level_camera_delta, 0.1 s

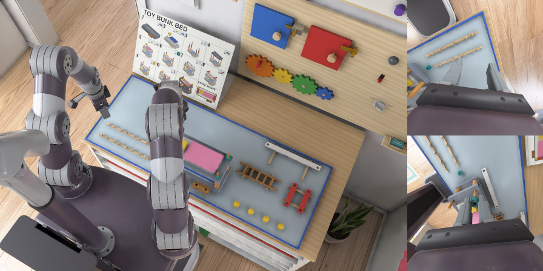R -108 1260 645, 0 100 0, 68 0 73, 19. L -391 1320 743, 0 100 0, -47 0 88, 56. Base. Camera 2188, -1 90 43, 100 1 0

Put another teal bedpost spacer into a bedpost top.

R501505499500500500490 L500500500500500500500 B500500500
